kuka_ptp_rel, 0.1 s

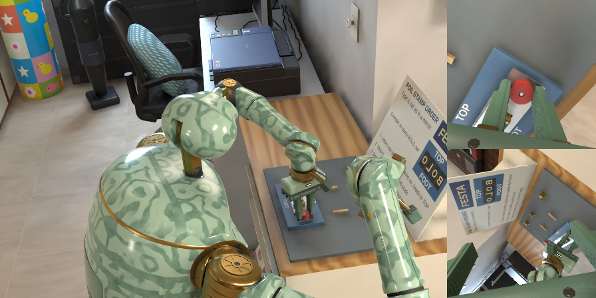R joints 90 49 -31 127 -129 110 -81, 504 -161 322, 53 53 -66, -68 -21 -71, 110. L joints 112 40 -103 118 -119 95 -36, 469 148 53, 0 -1 -100, -100 -10 0, 26. Torso joints 176. Camera -98 -987 1096, 25 80 -54, 93 -36 -10

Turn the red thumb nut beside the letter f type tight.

R: PTP_REL {A1 -0.06, A2 0.03, A3 0.04, A4 0.09, A5 0.00, A6 -0.01, A7 0.05}
L: PTP_REL {A1 1.09, A2 -0.27, A3 -1.33, A4 0.03, A5 0.97, A6 -1.22, A7 -11.33}
L: GRIP(0.0)
